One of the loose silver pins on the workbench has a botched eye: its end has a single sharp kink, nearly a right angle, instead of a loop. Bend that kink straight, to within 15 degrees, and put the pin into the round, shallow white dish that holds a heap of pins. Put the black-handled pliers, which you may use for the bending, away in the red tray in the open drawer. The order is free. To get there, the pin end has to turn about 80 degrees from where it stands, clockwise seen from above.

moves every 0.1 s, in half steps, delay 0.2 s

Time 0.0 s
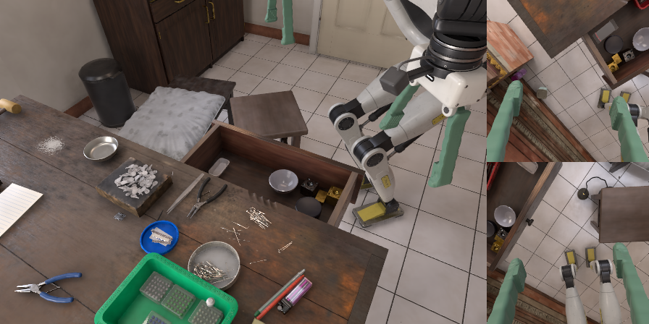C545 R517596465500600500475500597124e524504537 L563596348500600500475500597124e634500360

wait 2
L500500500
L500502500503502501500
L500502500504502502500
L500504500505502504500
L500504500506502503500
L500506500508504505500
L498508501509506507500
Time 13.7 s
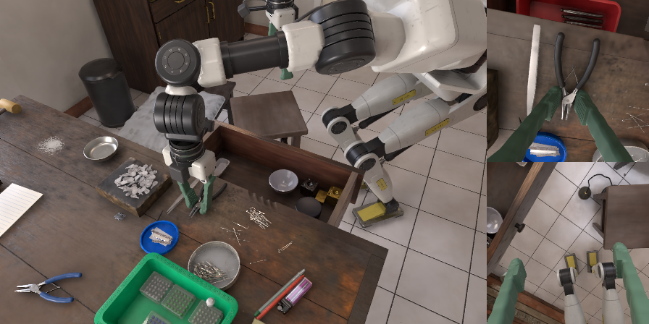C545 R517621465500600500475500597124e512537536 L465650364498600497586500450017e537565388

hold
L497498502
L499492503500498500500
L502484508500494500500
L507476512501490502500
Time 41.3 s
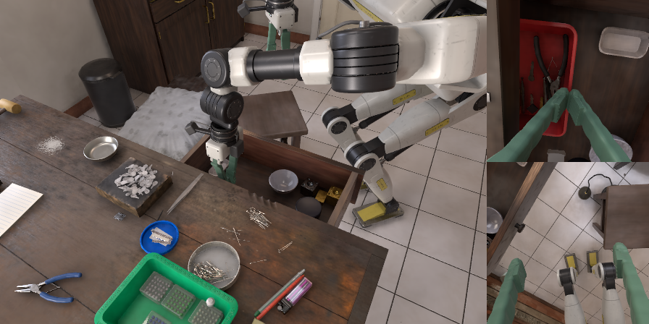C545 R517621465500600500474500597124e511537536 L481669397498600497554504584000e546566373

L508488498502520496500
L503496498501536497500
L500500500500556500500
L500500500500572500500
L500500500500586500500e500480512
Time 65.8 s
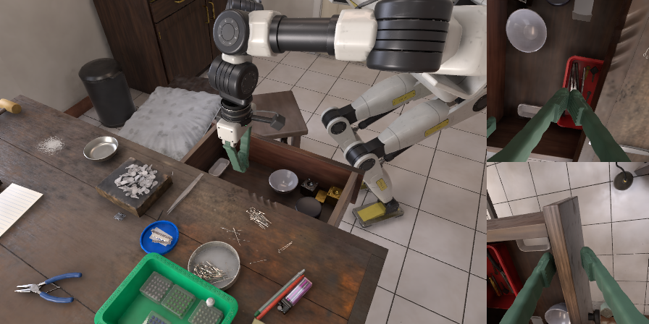C545 R483665443492597478549524584024e498571531 L489648392500600500453500412000e556555368

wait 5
R501500502
R503500505
R505500509
R508500514
R511500519
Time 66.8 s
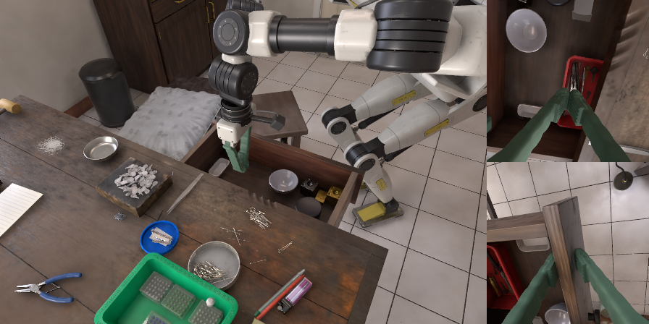C545 R483666443492597478549523584018e497571531 L489648392500600500453500412000e556555368

R513500522
R514500524
R515500526
R515500526
R515500526
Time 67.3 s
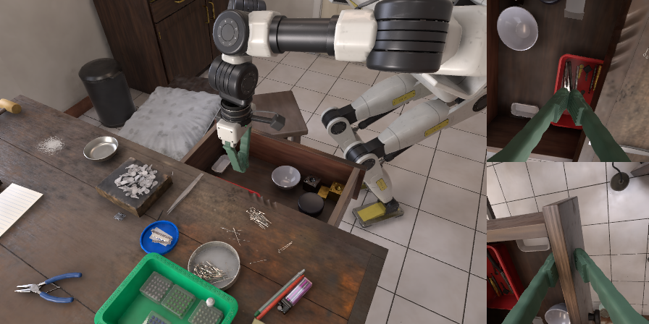C545 R486666449491597478550524584018e495570536 L489648392500600500453500412000e556555368

R515500526
R515500526
R515500526
R515500526
R515500526
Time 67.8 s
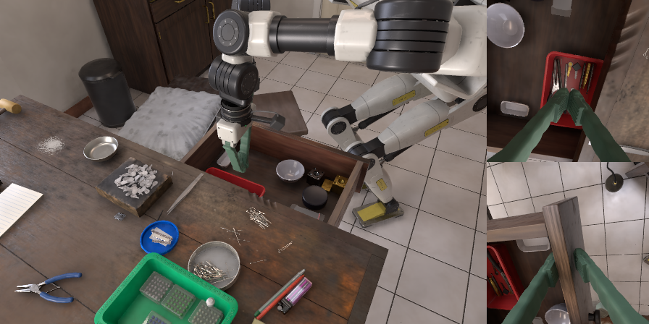C545 R489666454491597478550524584018e494570542 L489648392500600500453500412000e556555368

R514500524
R514500524
R513500522
R512500521
R509500515
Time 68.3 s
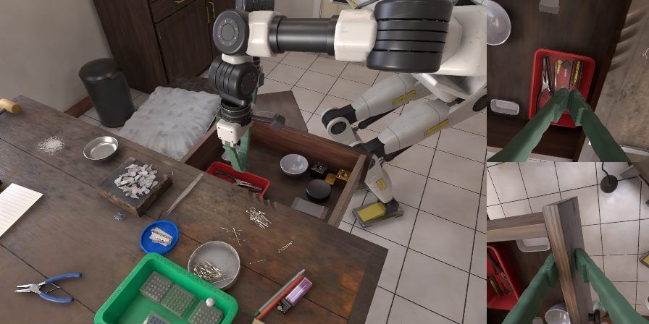C545 R493666460491597478550524584018e492569547 L489648392500600500453500412000e556555368

R507500512
hold
R503500505
hold
R503500505
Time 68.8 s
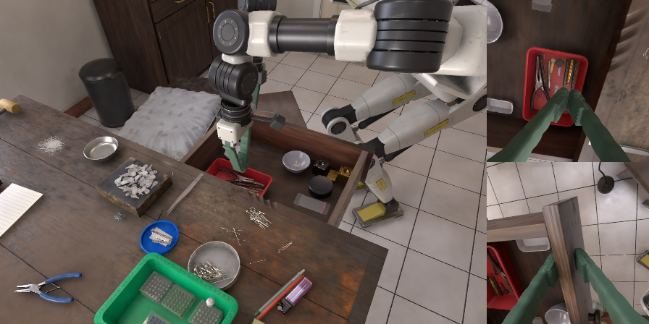C545 R494666462491597478550524584018e492569549 L489648392500600500453500412000e556555368

hold
hold
L505506504
L510514508
L516526516
L524536521
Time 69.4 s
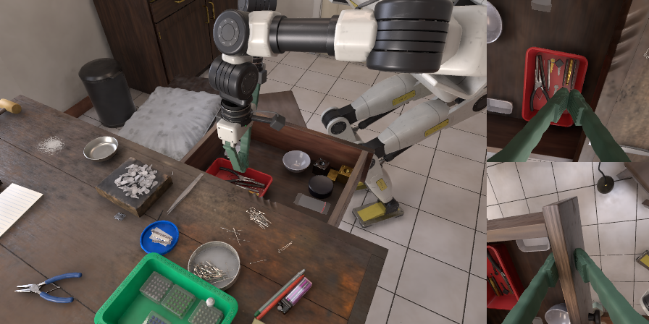C545 R494666462491597478550523584018e492569549 L490649392500600500453500412000e556556367

L529544525
L529546525
L525546522
L519544517
L513542511
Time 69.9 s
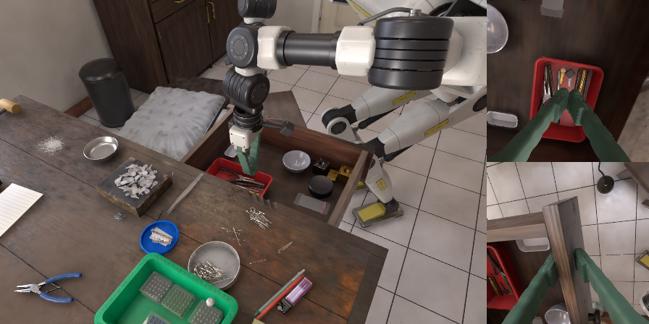C545 R494666462491597478549523584018e492569549 L497661398500600500453500412000e556562364

L510540508
L509540507
L505536504e495514499
L504526502
L501514502
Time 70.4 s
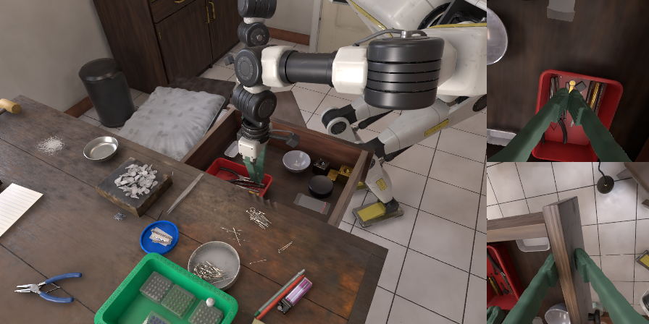C545 R494666462491597478549523584018e492569549 L499671400500600500453500412000e555567363

L501508502
hold
hold
hold
L500500500495498499500
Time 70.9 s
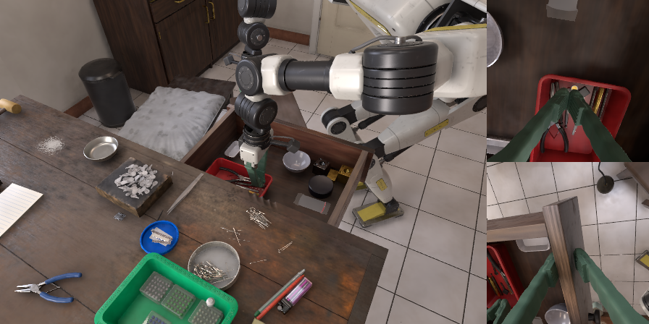C545 R494666462491597478549523584018e492569549 L500675401500600500453500412000e554569363

L499502498488496495500
L497506499479494492500
L497510499471492490500
L498510501468492489500
L498510501468492489500e441492593
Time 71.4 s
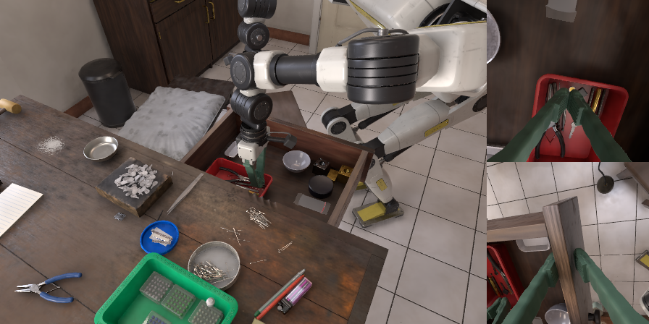C545 R494666462491597478549523584018e492569549 L499676401505599486457490410000e546568372

L498510501468492489500e441484605
L496506500468494489500e446490609
L498506501474494492500e461500588
L500504500483496494500
L499500498492498498500
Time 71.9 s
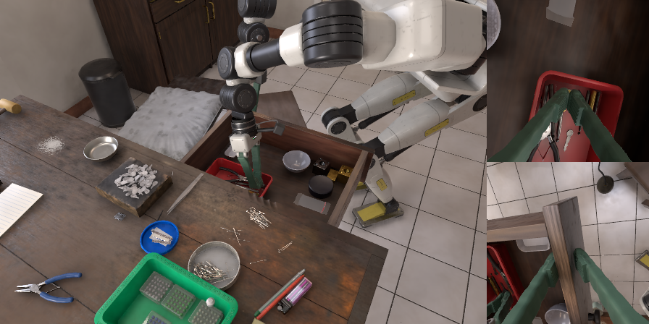C545 R494666462492597478549523584018e492569549 L498679401517590459461468414000e533566398

R501500502 L500500500
hold
hold
L501504502
L501508502
L500512500e495500508
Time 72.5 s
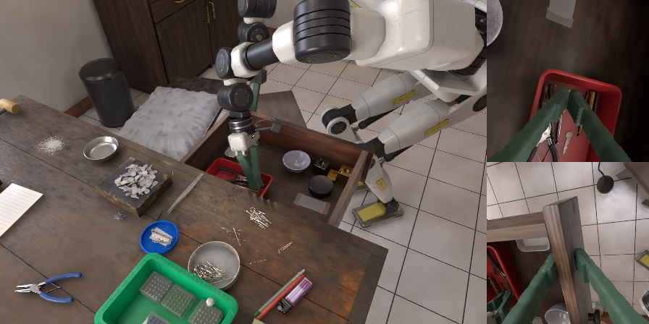C545 R494666462492597478549523584018e492569549 L498679401518589457461466414000e531567401

L500512500e495500508
L500508500e497504502
L499506498e497506499
L497502495e497502499
L497502495e497502499
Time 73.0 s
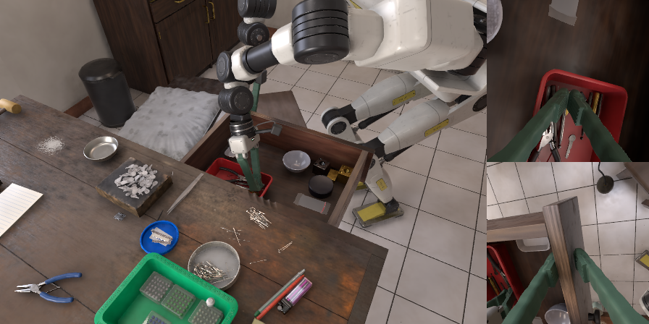C545 R494666462492597478549523584018e492569549 L498681401518589457461466414000e531568402

L497500495e499502498
L498500497e499500498
Le497500499
L502502499
hold
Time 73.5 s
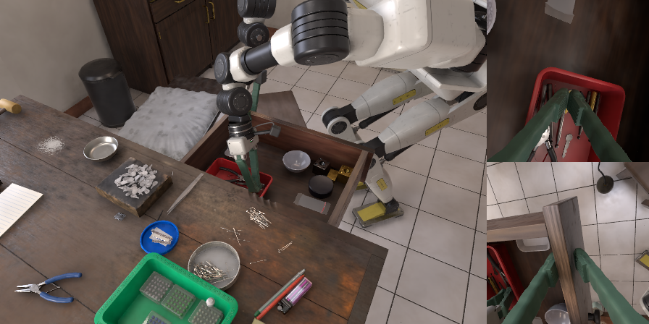C545 R494666463492597478549523584018e492569549 L498682400518589457461466414000e531569402

hold
L499496503
L499494503
L496490505
L491490505
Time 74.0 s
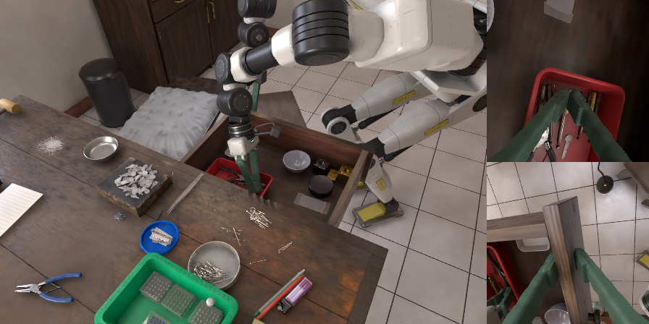C545 R494666463492597478549523584018e492569549 L497681400518589457461466414000e531568402

L485494509
L481500511
L479502512
L479500512
L479500512
